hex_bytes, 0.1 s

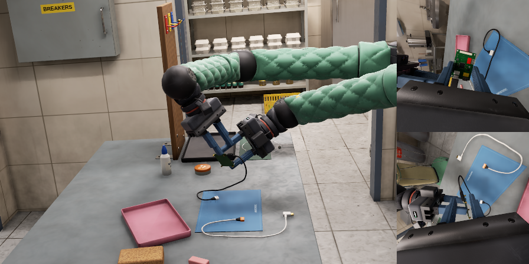R 30 439 1226, 48 87 2, -72 41 -57, 30. L 41 488 1266, -84 48 -24, 49 87 2, 44. Camera 618, -3 31 95, 100 8 0

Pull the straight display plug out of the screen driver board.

7FE7F685B800800800C37800800800800800800BA2
